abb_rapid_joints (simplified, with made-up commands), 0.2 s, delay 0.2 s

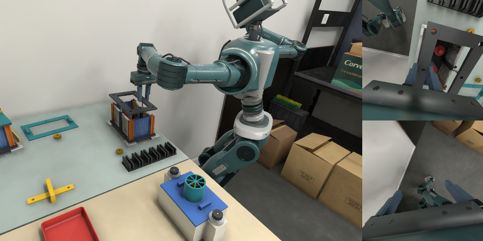R joints 89 143 -67 137 -73 104 -104, 102 -469 217, 0 0 -100, -98 -18 0, 110. L joints 110 67 -107 117 -85 88 19, 399 298 155, 2 2 -100, 50 87 3, 26. Torso joints 378. Base. Camera -97 1149 613, 29 -82 -49, -91 -39 11
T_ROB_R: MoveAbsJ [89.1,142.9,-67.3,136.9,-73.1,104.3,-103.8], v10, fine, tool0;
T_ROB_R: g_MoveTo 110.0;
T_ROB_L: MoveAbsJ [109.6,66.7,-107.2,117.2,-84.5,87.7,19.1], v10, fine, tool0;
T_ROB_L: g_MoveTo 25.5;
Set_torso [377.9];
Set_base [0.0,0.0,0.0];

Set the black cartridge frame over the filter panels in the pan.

T_ROB_L: MoveAbsJ [109.0,66.8,-107.4,117.3,-85.2,87.1,19.2], v20, fine, tool0;
T_ROB_L: g_MoveTo 1.3;
Set_base [-0.1,0.0,0.0];
